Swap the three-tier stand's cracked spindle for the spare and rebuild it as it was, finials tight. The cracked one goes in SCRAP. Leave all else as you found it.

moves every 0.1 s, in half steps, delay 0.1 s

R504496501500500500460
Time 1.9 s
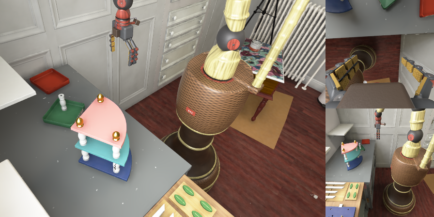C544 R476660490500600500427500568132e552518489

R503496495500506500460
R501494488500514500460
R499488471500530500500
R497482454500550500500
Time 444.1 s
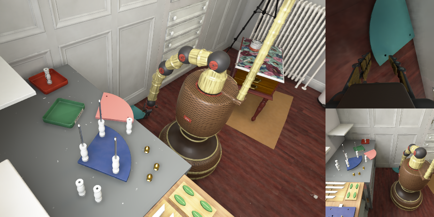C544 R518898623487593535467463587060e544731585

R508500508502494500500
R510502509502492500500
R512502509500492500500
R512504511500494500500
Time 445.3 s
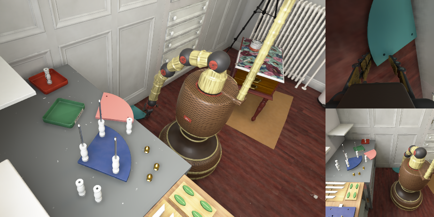C544 R519902627485593534461463585060e548736586

R483500494501510502500
R484500496501508502500
R486500499
R489500502501504502500
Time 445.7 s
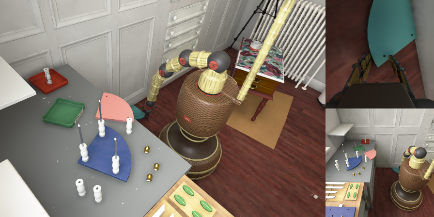C544 R517902625488593534466463587060e545736584

R491500502
hold
hold
hold
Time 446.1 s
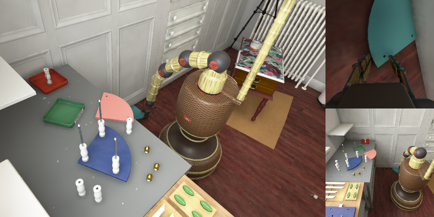C544 R516902624488593534467464587060e544736584

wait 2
R492500506
R490498506
R488498507
R486498509503500503500
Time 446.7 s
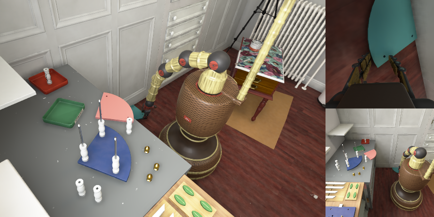C544 R515902624488593534467464587060e544736584

hold
R485498511
hold
R485498511
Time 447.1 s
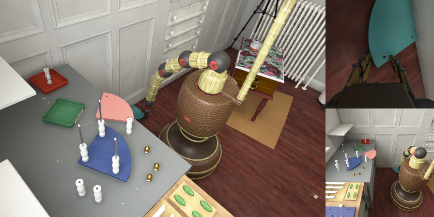C544 R515902624489594533466465587061e543736584

hold
hold
R487496511
R487490509504502507500
R489482510506504510500
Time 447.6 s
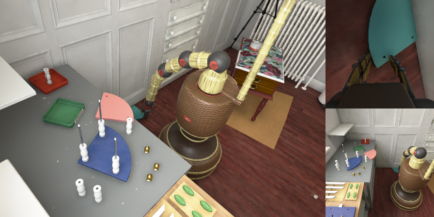C544 R515902624489594533465465587061e543736584

R491474512507504512500
R495470513506504518500
R496468516504504526500
R500468516500504533500
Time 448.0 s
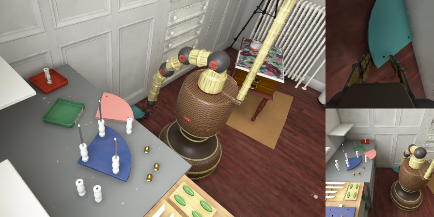C544 R515899624481592535469461587061e546734584

R500466516500506535500
R500468516498504534500
R496470516498502533500
R491474519495490528500
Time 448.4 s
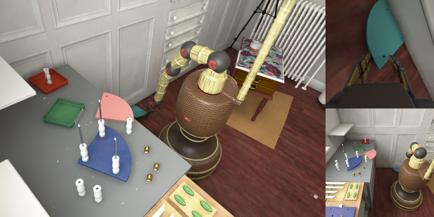C544 R516894625462587533479458588061e556732585

R489476520495480521500e542504531
R487476521496472518500e543504535
R487478521496470516500
R485482521495470513500
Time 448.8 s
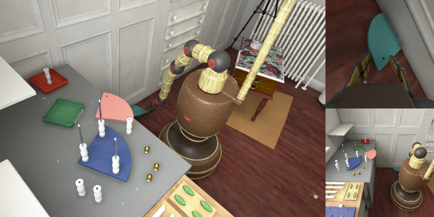C544 R515891626447582521472459587061e564731592

R485482521495472511500
R485484519497476512500
R487486520498480510500
R488488518500486508500
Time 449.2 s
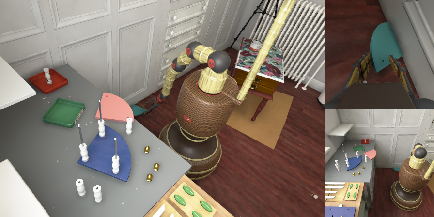C544 R514889627440580505458462583061e568731600

R490490516501492506500
hold
hold
hold
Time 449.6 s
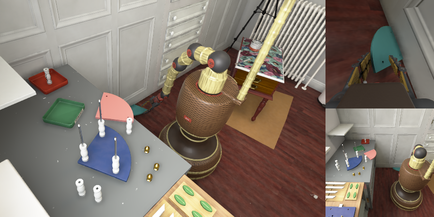C544 R514888627438578499453464581061e570732603

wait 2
R491494512506502501500
R489492512510500500500
R487488509512500501500
R488486507516500500500
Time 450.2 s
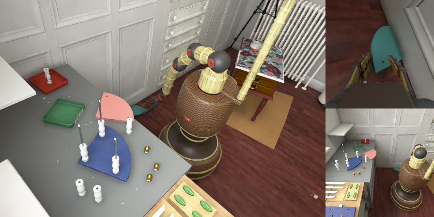C544 R514888627438579501453462580061e570732603

R486484505521498499500
R485484503523498497500
R485482501526496496500
R488484497528496494500
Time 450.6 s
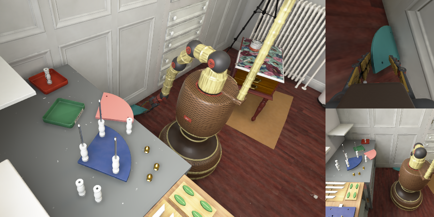C544 R512886627440579509451455574060e567729600

R492484492528496494500
R493484488526496494500
R492482490526494494500
R492480492526494494500
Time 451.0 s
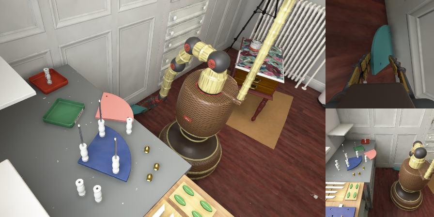C544 R510883626443579521446444563060e565726592

R489478495526496496500
R486476497524496495500
R485478503517500498500
R482480506510504500500
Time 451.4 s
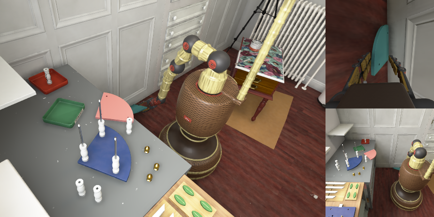C544 R509880625445577533442436550060e563725584

R484484506504506501500
R488486505504504501500
R493488504502504500500
R496492501
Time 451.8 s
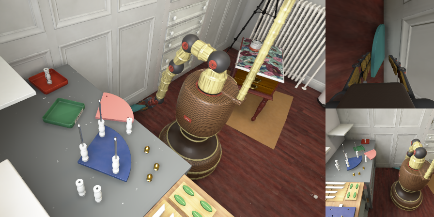C544 R506877627446575539443434549060e560723581

hold
R500496500
hold
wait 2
R498498500502502500464
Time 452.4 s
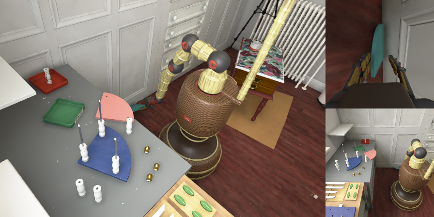C544 R505876627446575539444434549060e560723581

R496498499502504499500
R495498497505508497500
R493496496507510496500
R491498494510514492500
